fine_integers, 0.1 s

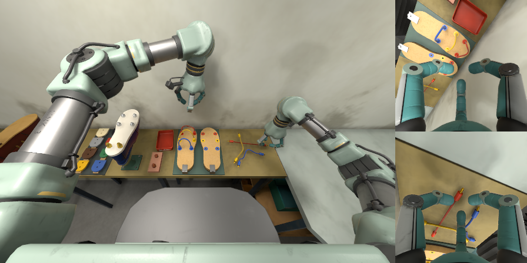R 503 -352 27, -1 2 -100, -99 15 1, 29, tips 0 -23 133, 19 11 133, -20 11 132. L 550 35 234, 4 18 -98, 45 87 18, 30, tips 0 23 133, 20 -11 132, -20 -11 132. Base. Head 0 49. Camera 105 -2 581, 66 0 -75, 0 -100 0
50324,-35214,2741,-20426,23771,326,2926,0,-2288,13251,1936,1106,13278,-1964,1139,13233,54958,3493,23399,-7311,-30336,-2880,3020,0,2334,13261,1959,-1141,13245,-2027,-1147,13239,0,0,0,8,8493

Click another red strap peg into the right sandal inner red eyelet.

50385,-35349,1672,-20301,24123,6,2943,0,-2315,13266,1963,1114,13292,-1971,1127,13315,55286,3604,23681,-7497,-30256,-3023,3025,0,2317,13256,2031,-1142,13202,-2053,-1155,13243,-11,-11,-1,16,8488
